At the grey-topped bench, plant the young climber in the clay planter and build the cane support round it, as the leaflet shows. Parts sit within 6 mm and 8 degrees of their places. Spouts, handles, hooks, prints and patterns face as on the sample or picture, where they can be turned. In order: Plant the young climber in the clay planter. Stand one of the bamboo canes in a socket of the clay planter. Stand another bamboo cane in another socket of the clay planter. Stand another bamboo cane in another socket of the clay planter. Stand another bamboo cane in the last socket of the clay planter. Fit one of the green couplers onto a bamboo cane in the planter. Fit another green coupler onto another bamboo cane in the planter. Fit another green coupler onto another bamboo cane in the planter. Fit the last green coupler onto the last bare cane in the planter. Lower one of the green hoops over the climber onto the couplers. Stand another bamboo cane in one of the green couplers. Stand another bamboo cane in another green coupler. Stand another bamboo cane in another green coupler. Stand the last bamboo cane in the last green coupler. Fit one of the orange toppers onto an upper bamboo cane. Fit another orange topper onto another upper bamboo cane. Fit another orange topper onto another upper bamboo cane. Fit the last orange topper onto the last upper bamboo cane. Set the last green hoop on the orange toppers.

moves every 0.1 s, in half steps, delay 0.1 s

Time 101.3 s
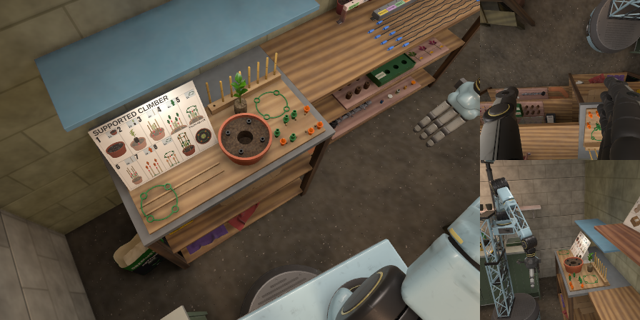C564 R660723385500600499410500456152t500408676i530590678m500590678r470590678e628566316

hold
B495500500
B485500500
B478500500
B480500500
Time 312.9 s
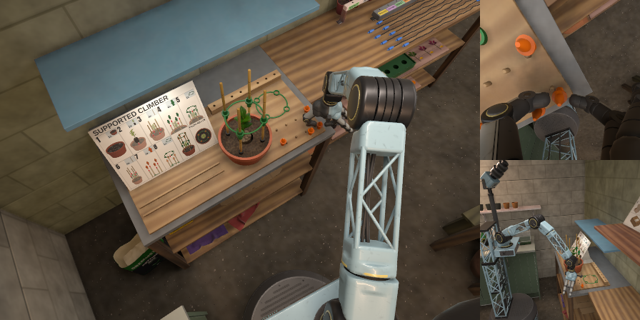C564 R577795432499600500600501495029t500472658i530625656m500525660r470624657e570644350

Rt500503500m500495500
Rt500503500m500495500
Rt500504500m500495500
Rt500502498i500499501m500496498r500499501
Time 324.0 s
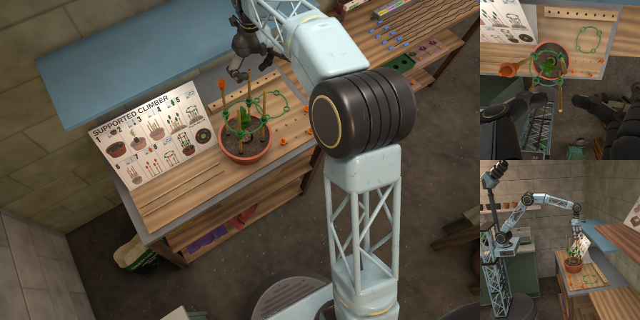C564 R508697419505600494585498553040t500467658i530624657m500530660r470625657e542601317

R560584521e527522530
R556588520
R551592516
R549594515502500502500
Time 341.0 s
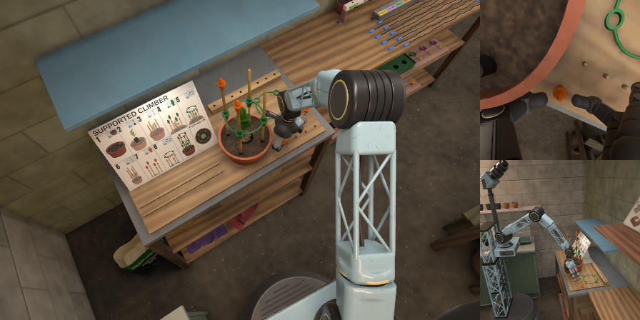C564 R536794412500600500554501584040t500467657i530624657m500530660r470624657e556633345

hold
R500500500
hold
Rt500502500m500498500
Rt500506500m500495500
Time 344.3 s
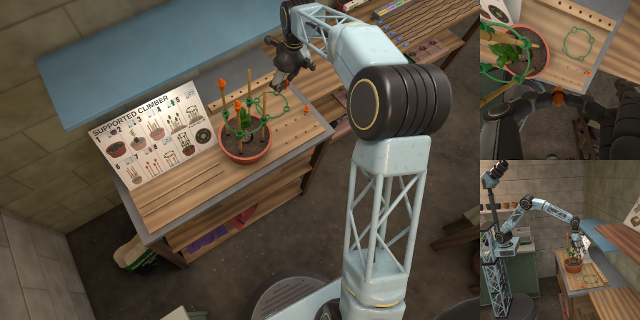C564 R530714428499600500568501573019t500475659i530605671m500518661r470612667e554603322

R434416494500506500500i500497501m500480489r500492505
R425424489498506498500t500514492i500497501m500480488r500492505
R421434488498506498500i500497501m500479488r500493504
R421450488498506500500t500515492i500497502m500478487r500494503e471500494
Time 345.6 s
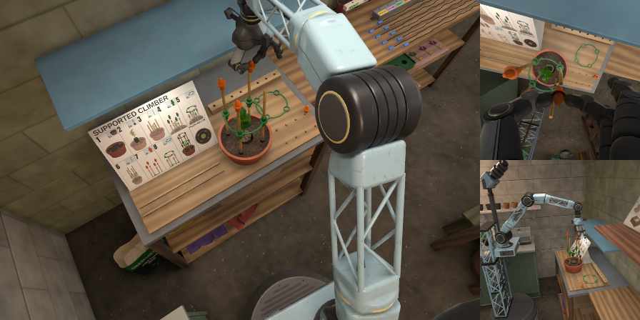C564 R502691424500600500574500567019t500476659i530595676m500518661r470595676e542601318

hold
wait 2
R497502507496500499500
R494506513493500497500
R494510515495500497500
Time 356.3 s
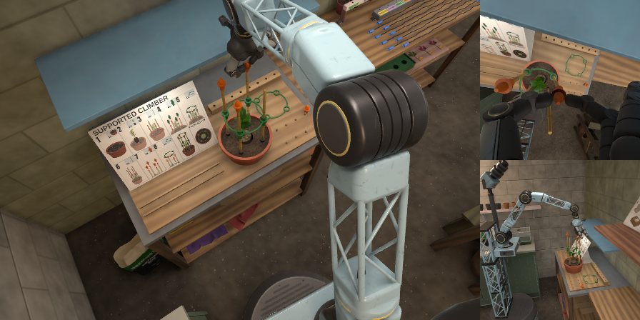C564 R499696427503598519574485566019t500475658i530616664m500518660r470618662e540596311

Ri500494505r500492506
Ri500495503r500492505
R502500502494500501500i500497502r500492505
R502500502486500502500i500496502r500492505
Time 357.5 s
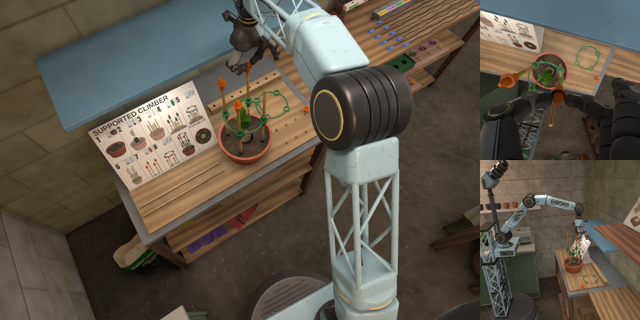C564 R500695427499600500574501567019t500475659i530601674m500518660r470594676e541604320

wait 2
R501502504491500497500
R499502506481500497500
R498504510479500497500
R499504506481500497500
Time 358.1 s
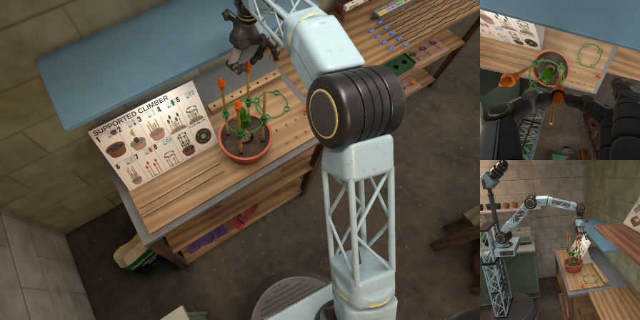C564 R500695427501600491574505567019t500475659i530601674m500518660r470594677e539610327

hold
hold
hold
R500502500
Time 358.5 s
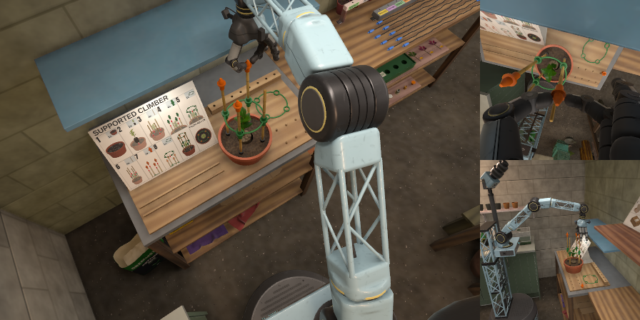C564 R500695428502599485575508566019t500475659i530601674m500518660r470594677e538613330

hold
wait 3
R498506500
R498510500
R498516500
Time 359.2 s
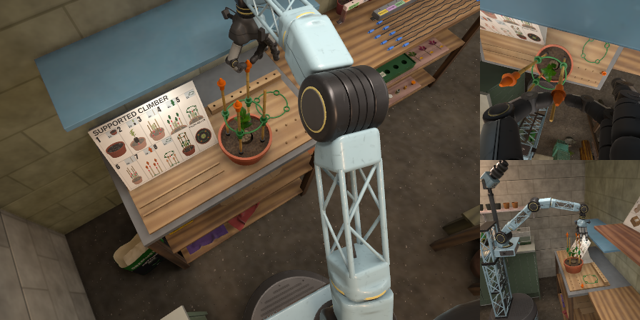C564 R500695428502599485575508566019t500475659i530601674m500518660r470594677e538614330

R498520500
R498518500
hold
hold
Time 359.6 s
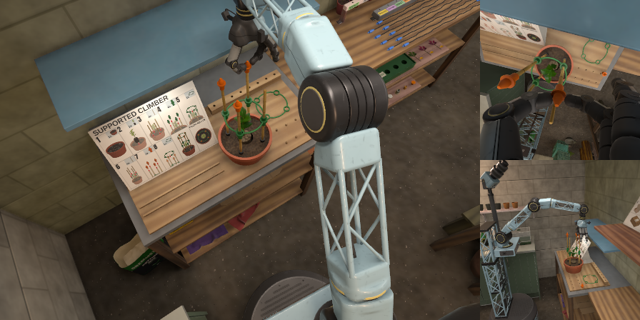C564 R500697428502599485575508566019t500475659i530601674m500518660r470594677e538614330

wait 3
Ri500499500m500478489
hold
hold
R500516500i500497501
R500524500
R500530500i500496502
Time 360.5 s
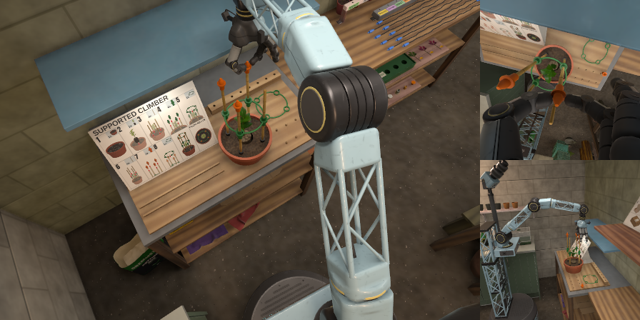C564 R500698428502599485575508566019t500475659i530598675m500518660r470594677e538614330

R502532498
R503526495
R505522495i500498500m500477488
R502522498
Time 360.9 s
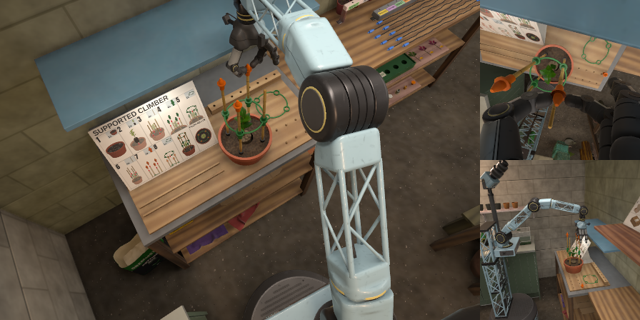C564 R500700427502599486574508566019t500475658i530595676m500518659r470594677e539613330

R500522500
hold
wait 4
R500516500t500508497m500488495
R500510500t500500499m500499500
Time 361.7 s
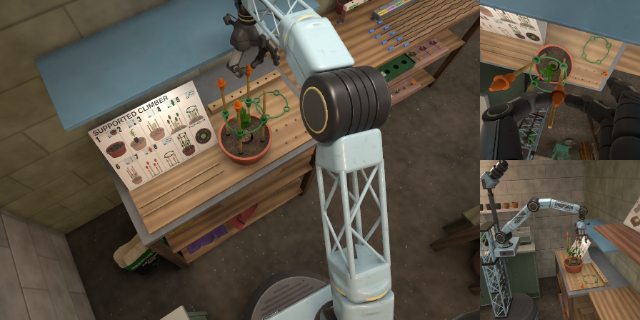C564 R501700427502599486575509566019t500474658i530594676m500518659r470594677e539613330

R500506500t500499500m500500501
R500502500m500501500
R500500500t500499500m500502500
R498496500t500498500i500502499m500503500r500502499
R498478500t500494500i500504498m500506500r500504498
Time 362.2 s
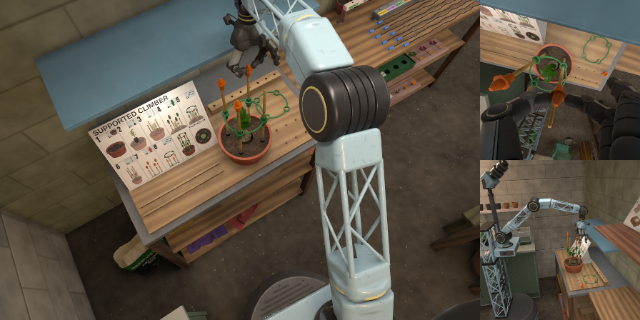C564 R501700427502599485575509566021t500473658i530594676m500518659r470594677e539613330

R502460500t500493500i500514493m500510501r500516492
R508456497i500522488m500510501r500517491
R516466496t500498500i500520488r500516490
R539486492502500502500i500514490r500513491
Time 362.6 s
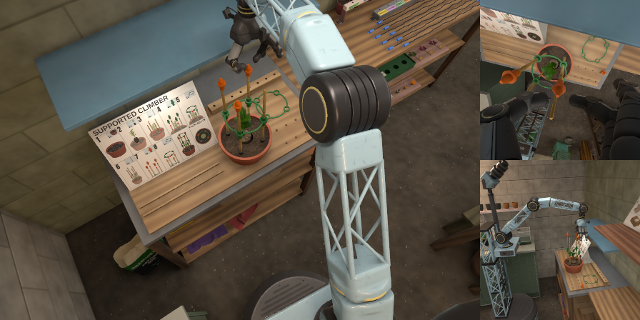C564 R501693427502599485574508566038t500467658i530612667m500529660r470610669e539611328

R566506492506502501500i500508493r500512491e545466475
R583534499506504501500i500506495r500508493
R583558512507502503500r500504496
R572580523506502501500r500504497
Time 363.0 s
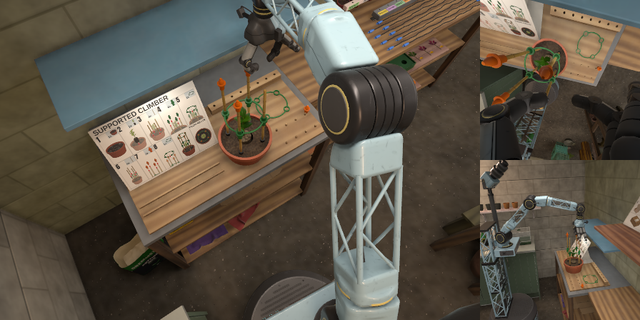C564 R513694426501599489575507565040t500467658i530623659m500530660r470622660e546607324

R563586527506502501500
R553592528506502501500r500503497
R548596533504502501500r500501499
R546596533504504499500
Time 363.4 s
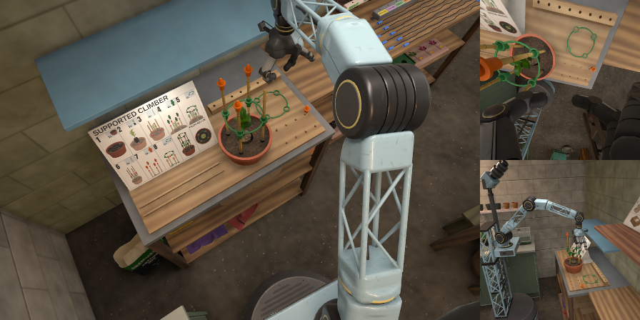C564 R527713431500600493576505565040t500467658i530625657m500530660r470624657e552610328

R544596534504504499500
R541596532504502499500
R542598534506502499500e522550539
R544598534
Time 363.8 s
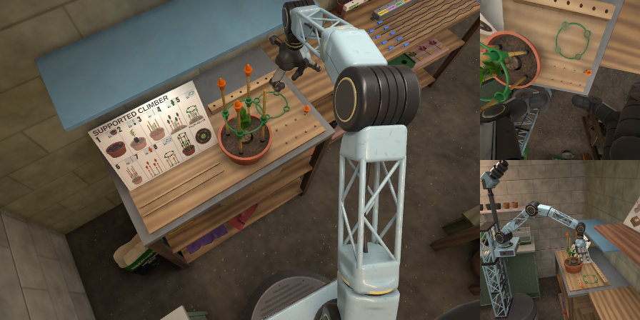C564 R538736439500600495577504563040t500467658i530625657m500530660r470625657e557623339

R545596531504504501500
R545596531504504501500
R547596529504502499500
R551594529504502499500
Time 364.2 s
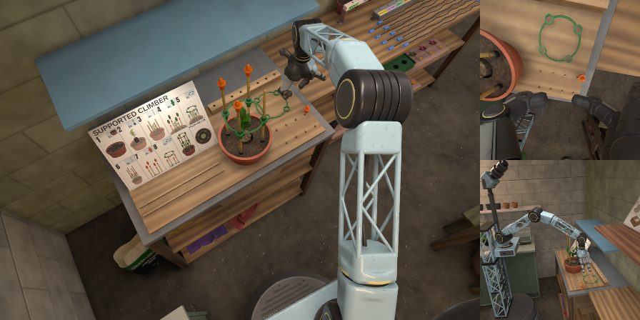C564 R548758446499600497579503562040t500467658i530625657m500530660r470625657e561637347

R555592526504502499500
R556586524504502499500
R552580520504502499500
R541560514
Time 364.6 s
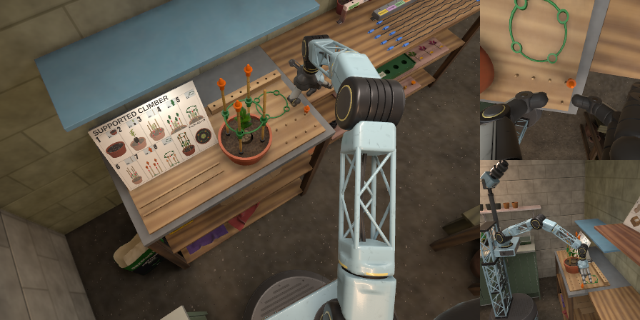C564 R560777452499600498579502561040t500467658i530625657m500530660r470625657e566651353

R529540508502502500500e520530509
R515518504e514514502
hold
hold
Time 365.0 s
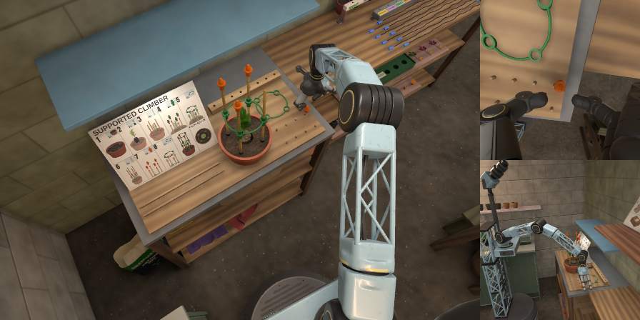C564 R565785453499600499580501560040t500467658i530625657m500530660r470625657e569655355

hold
hold
hold
hold
hold
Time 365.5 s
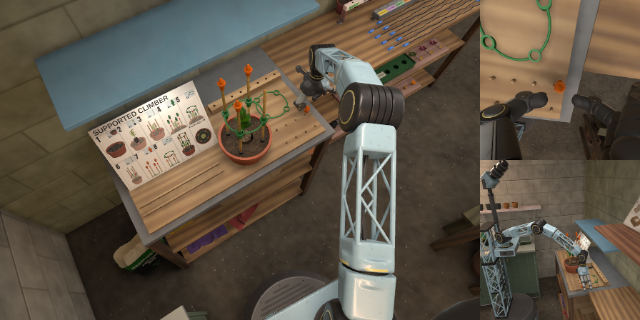C564 R565784453500600499580501560040t500467658i530625657m500530660r470625657e569655355

hold
R502516498
R502530498502500500500
R502538498
R500534500
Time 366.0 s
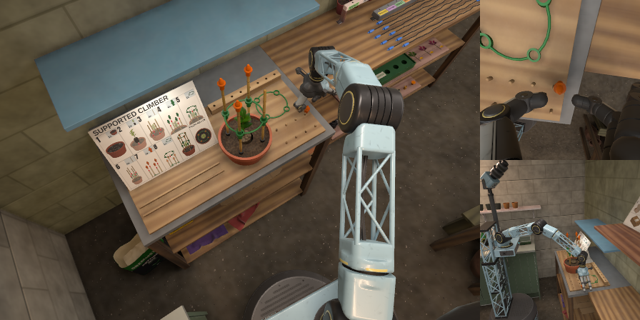C564 R565789453500600500580500560040t500467658i530625657m500530660r470625657e569658355

R500534498
R500530500
R500516500
hold
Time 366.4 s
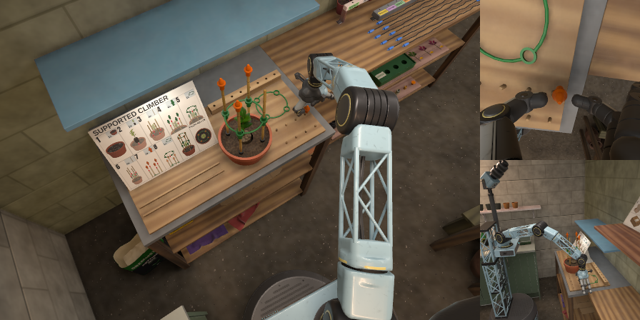C564 R565795453500600500580500560040t500467658i530625657m500530660r470625657e569662357

hold
Rt500502500m500498500
Rt500506500m500495500
hold
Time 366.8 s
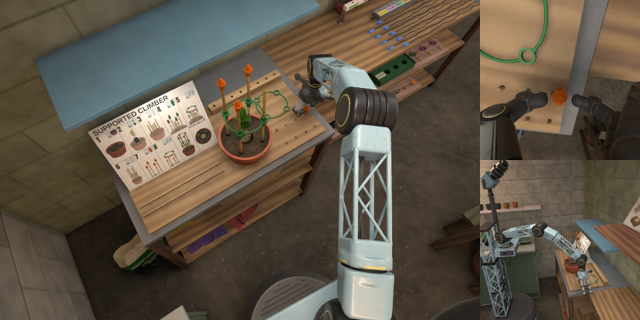C564 R565796453500600500580500560036t500469658i530625657m500528660r470625657e569661357

Rm500495500
Rt500503500m500495500
Rm500495500
Rt500503500m500495500
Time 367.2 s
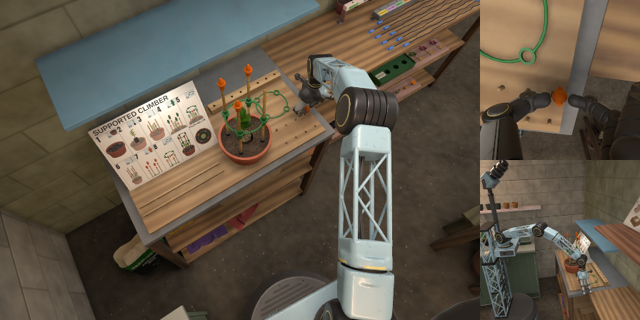C564 R565796453500600500580500560025t500473658i530625657m500522660r470625657e569661357

Rt500504500m500495500
Rt500504500m500495500
Rt500502498m500496498r500499501
R500498500i500498502m500495497r500496503
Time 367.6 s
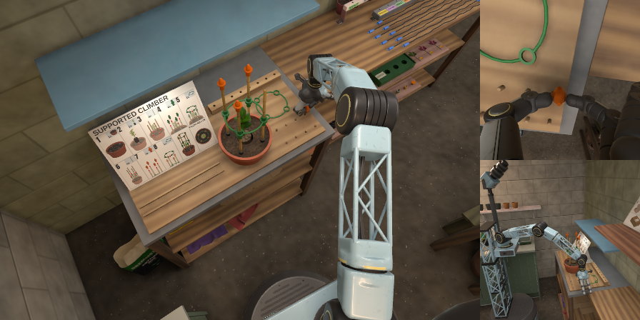C564 R565795453500600500580500560021t500475659i530625657m500520661r470625657e569661357

R500480500t500503498i500497503m500494497r500494505
R498458498i500497503r500495504
R490436487t500504499i500497502m500494498r500496503
R480426477500502500500i500497502r500496503
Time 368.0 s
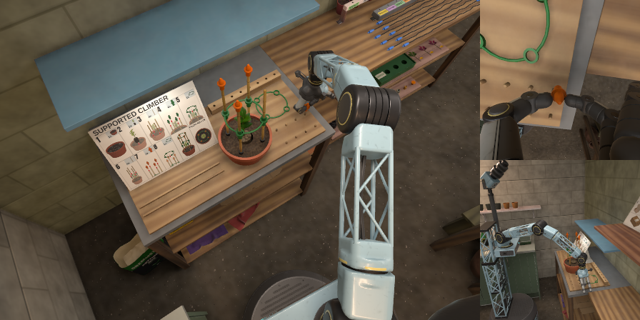C564 R564788452500600500580500560019t500475658i530620661m500518660r470618662e568655355

R472414466t500505498i500498501m500492497r500496503
R467406458498502500500t500505498i500501499m500491496r500496503
R465402455498502500500e489412457
R467404455498502500500t500507497m500489494r500496503e491416455
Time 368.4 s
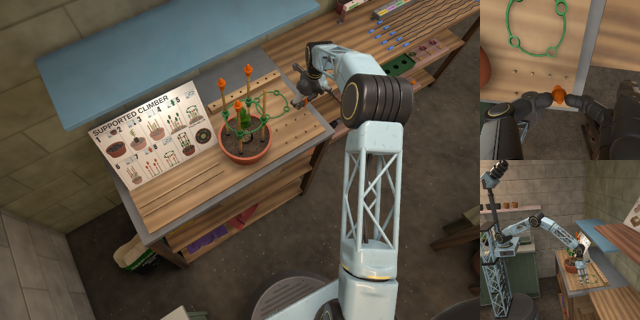C564 R557768444500600501581500559019t500476658i530613666m500518660r470614665e565636346

R471402456498502500500i500503497e488418451
R469400456498502500500t500508497i500503498m500488494r500497502e486424450
R469400456i500503498m500487493r500497502e486428448
R471402458498502500500e486432448
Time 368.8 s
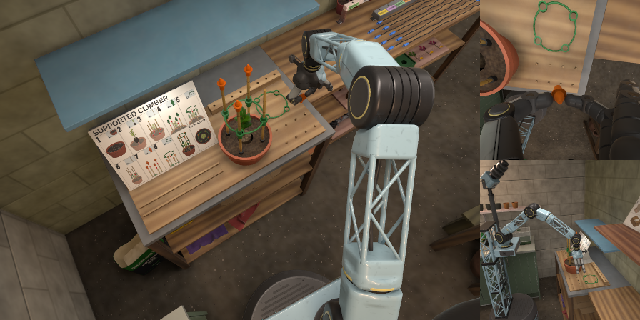C564 R551747434500600501582500557019t500476658i530614666m500519661r470610668e562618335

R472400460t500509496i500501499m500485492r500497502e488436447
R472400460498502500500e488440445
R470400460498502500500i500499501m500483491r500496502e488446445
R469400458t500510495i500497502m500483490e488448445
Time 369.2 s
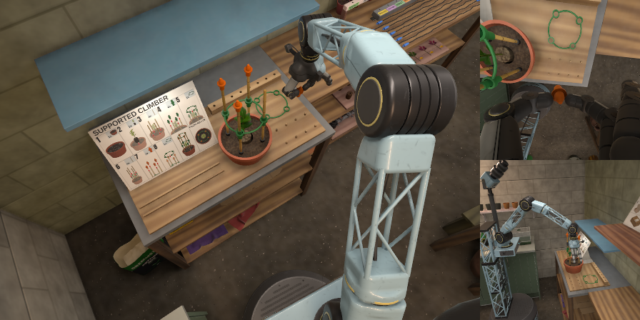C564 R545726426500600501583500556019t500476658i530615665m500519661r470607670e559604322

R465402459498502500500i500496503m500482490r500497502e488452445
R461404457t500511495m500481489r500498502e486456446
R455408456498502498500i500497502r500497502e482460448
R447414456498502498500t500512494i500498501m500480488
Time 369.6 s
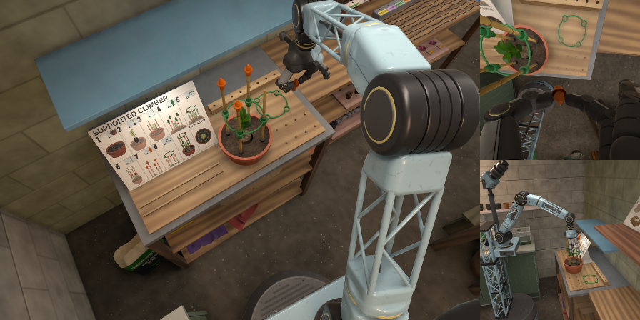C564 R537705416500600501584500555019t500476658i530611668m500519661r470604672e556594310

R436424453498502500500
R430436450498502500500i500497502m500478487r500497501
R428456452498502500500t500513493i500495503m500478486r500497501
R431476460m500477485r500497501
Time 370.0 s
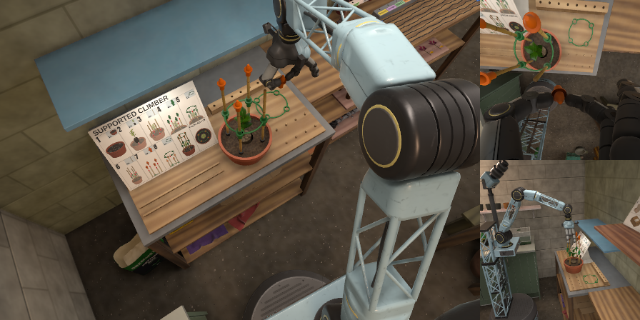C564 R524692407500600501585500553019t500476658i530608670m500519661r470600674e552588301

R452496475t500514493i500496502m500476485r500497501
R476506488i500496502r500497501
R491508495i500496502r500498501
Ri500495502r500498501
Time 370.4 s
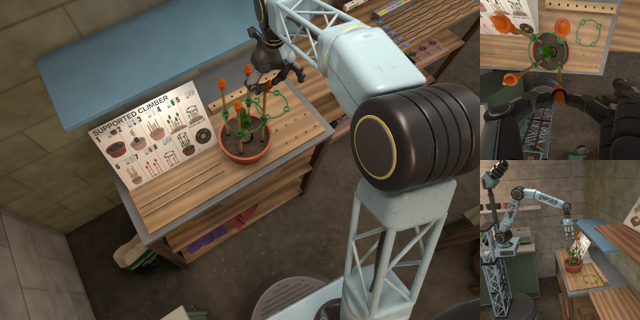C564 R515691402500600500585500553019t500476658i530602673m500519661r470596675e549586297

hold
Ri500496502
R502500500500502500500i500496502
hold
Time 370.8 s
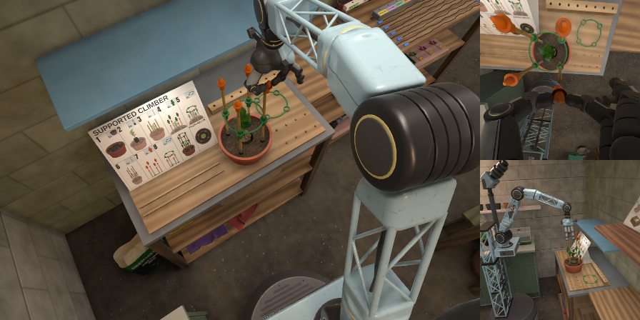C564 R515691402500600500585500553019t500476658i530596676m500519661r470595676e549586297

hold
hold
R497500507503500495500
R492502511505500491500
R490502512506500489500
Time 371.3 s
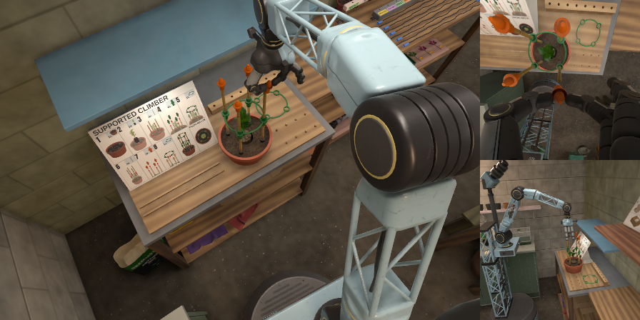C564 R515691403502600501585498552019t500476658i530595676m500519661r470595676e547587298

R490504512506500489500
R495502507505500491500
R497504505503500493500
R500506502
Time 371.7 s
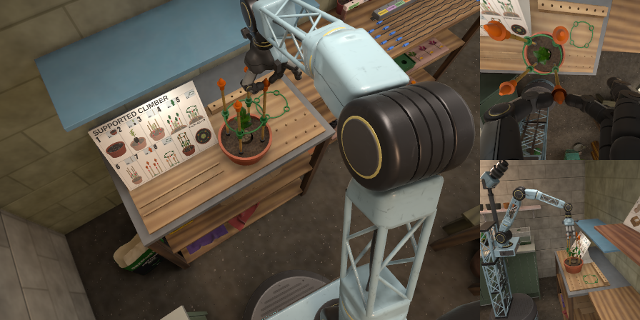C564 R513692405509599505585490552019t500476658i530595676m500519661r470595676e544587299

R500510500
R500512500m500475484
R500512500
R500508500
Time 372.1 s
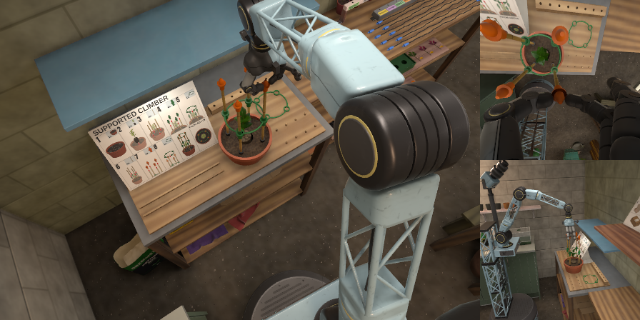C564 R513694406510599505585489552019t500476658i530595676m500519661r470595676e544588299

hold
hold
R500514500
R500526500
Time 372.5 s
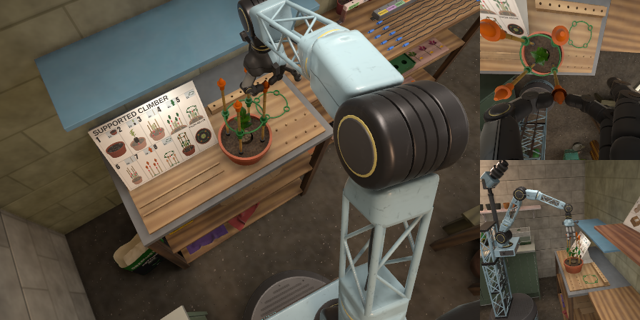C564 R513695406510599505585489552019t500476658i530595676m500519661r470595676e544588299

R500536498
R500538498
R499532494
R501522494
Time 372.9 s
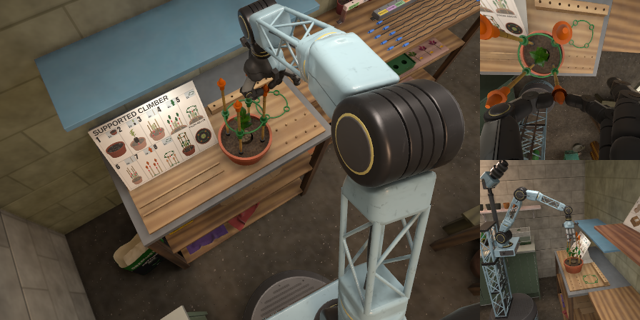C564 R513700405510599506585489552019t500477657i530595676m500519661r470595676e543588300

Rm500476486
R500518498
hold
hold
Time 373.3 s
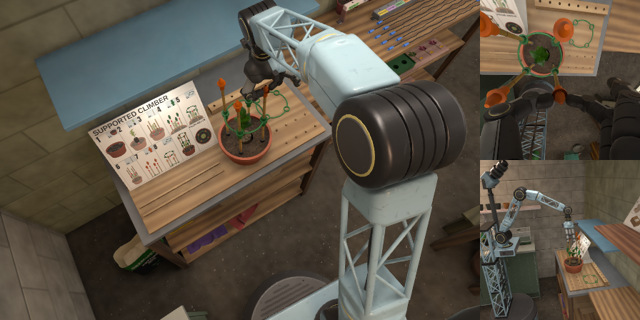C564 R513700404510599506585488552019t500477657i530595676m500520660r470595676e543588300

R500518500
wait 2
R500512500t500507497m500487494
R500506500t500500501m500499500
R500502500t500499500m500501500
R500498500
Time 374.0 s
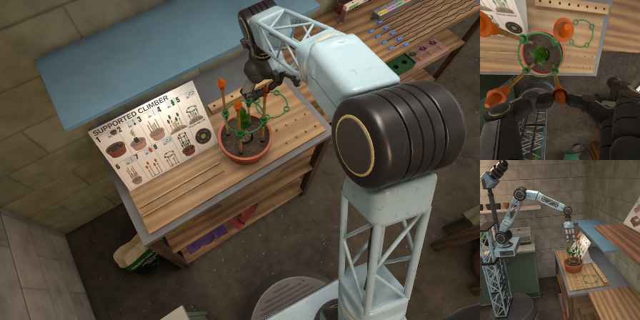C564 R513700405510599506585488552019t500477657i530595676m500520661r470595676e543588300

R500496500t500498500m500501500
R500492500t500498500m500502500
R500476498t500494500i500502499m500505500r500502499e509496495
R500458500t500490501i500516492m500509500r500514493
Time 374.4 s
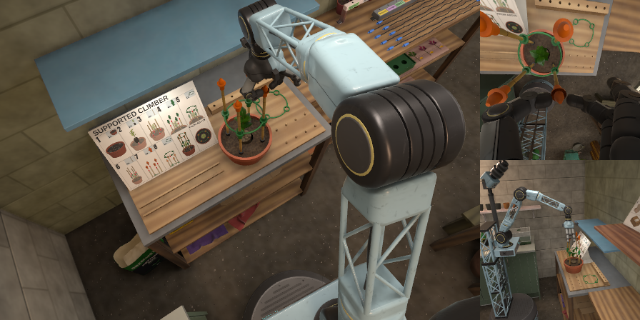C564 R513698405510599505585489552026t500473658i530595676m500522661r470595676e544588299

R502448502500502502500t500490500i500522487m500508500r500520489
R505458507500506502500t500495500i500520486r500516490
R517472532498512502500t500500499i500514489r500515489
R533488556498520502500t500502500i500509493r500511491
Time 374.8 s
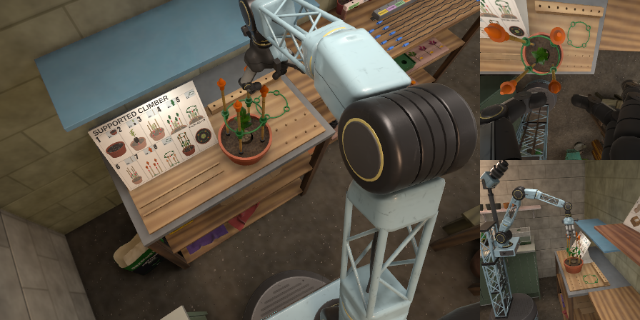C564 R515689407509599505587490548041t500466658i530618662m500530661r470616664e545587299

R546512576498526502500i500506495r500508494
R549532582496530503500m500500499r500504497
R548554576499532504500
R547572566501532504500
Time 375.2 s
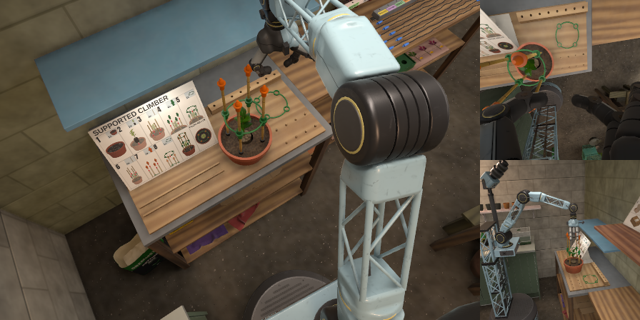C564 R525695424508600501596492528039t500467658i530624657m500530660r470625657e546597313

R542586550501530504500
R532594540501530504500e512544551
R525602531501528504500
R522602525503526504500
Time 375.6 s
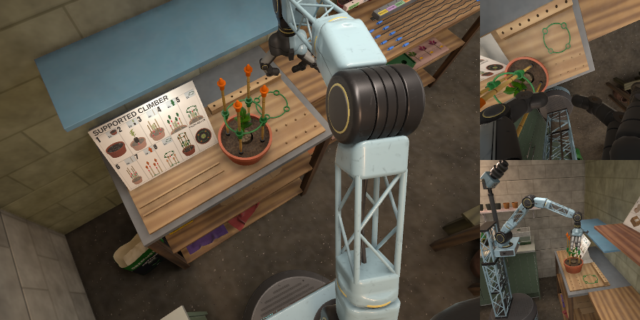C564 R532715433505600498600495506039t500467658i530624657m500530660r470624657e548608326

R519604521502524502500
R515604520502522502500
R514604522503520504500
R514604524503520504500e507554543
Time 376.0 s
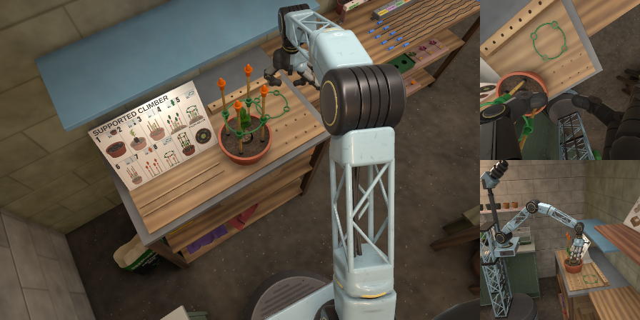C564 R536737438503600498599497489039t500467658i530624657m500530660r470624657e547618335

R514604526502518502500e507560545
R512602528502516502500
R511600533502516502500
R512600537502514502500
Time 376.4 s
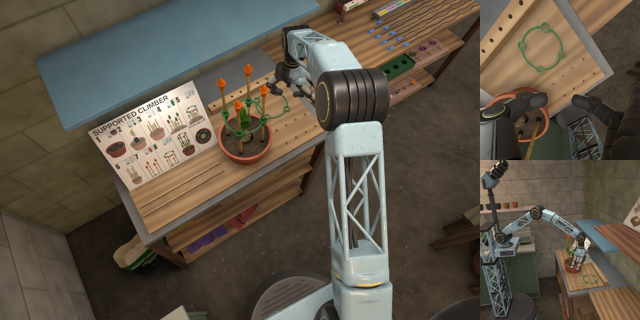C564 R539760444501600499597499476039t500467658i530624657m500530660r470624657e548632345

R512600541502514502500
R513596545502512502500
R511590543502510502500
R510582541502508502500
